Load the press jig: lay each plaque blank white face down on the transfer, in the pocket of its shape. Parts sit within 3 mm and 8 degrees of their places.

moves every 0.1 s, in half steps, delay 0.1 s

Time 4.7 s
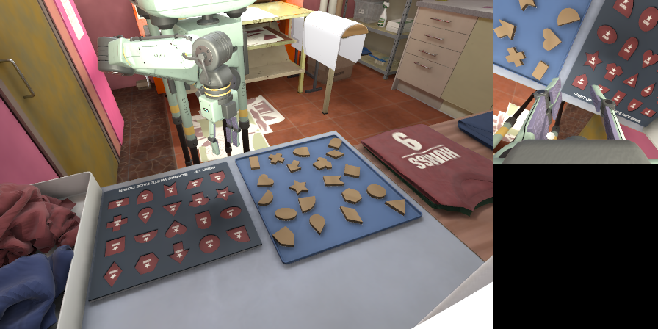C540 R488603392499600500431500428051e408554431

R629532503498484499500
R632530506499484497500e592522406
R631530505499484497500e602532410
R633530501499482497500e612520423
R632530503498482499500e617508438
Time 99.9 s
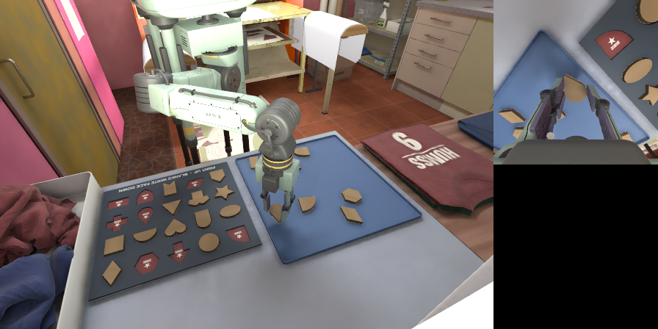C540 R506622351501600499411501545038e430566407

R365500514502488501500e410506560
R362500515502488501500e416506566
R366500512502490501500e424510566
R363502513502490501500e430510570
R367502515502490501500e440508569
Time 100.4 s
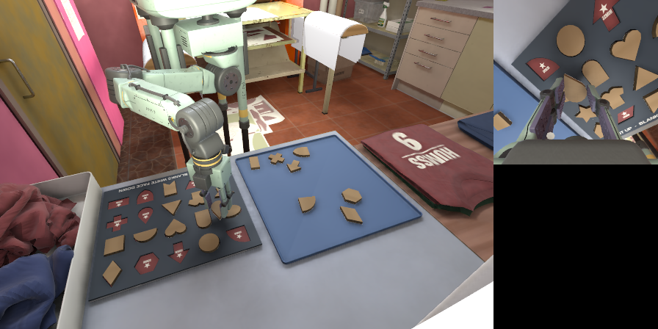C540 R468622355501600500406501535038e407568425

R362502515499488502500e446508570
R363504513499488502500e451512569
R373508512500490500500e461516556
R391516511502492501500e471518543
R415520509501494503500e479514534
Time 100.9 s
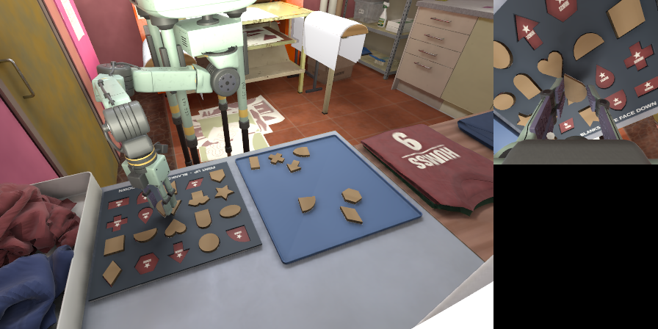C540 R432623359501600500403501525038e394572442

R452524506499496502500e489512519
R481518500
R494510499
hold
hold
